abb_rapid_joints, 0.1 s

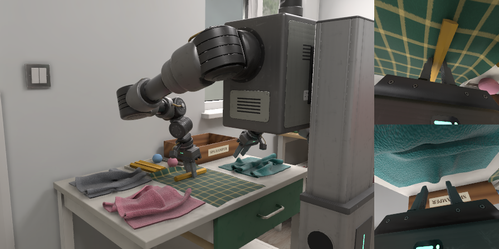R joints 10 35 -4 118 -83 -60 102, 490 -352 44, 57 0 -82, -1 100 0, 45. L joints 70 5 -93 81 -66 -15 72, 486 -41 15, 1 -28 -96, 100 2 0, 22. Torso joints 754. Base. Camera -420 796 410, 74 -66 -15, -67 -74 0
T_ROB_R: MoveAbsJ [10.1,35.1,-3.5,117.8,-83.4,-60.0,102.3], vmax, fine, tool0;
T_ROB_R: g_MoveTo 45.2;
T_ROB_L: MoveAbsJ [70.0,4.8,-93.2,80.8,-65.7,-14.6,72.0], vmax, fine, tool0;
T_ROB_L: g_MoveTo 21.9;
Set_torso [753.8];
Set_base [0.0,0.0,0.0];

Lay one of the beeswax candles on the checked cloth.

T_ROB_L: MoveAbsJ [70.0,4.7,-93.3,80.8,-65.7,-14.6,72.0], vmax, fine, tool0;
T_ROB_L: g_MoveTo 31.9;
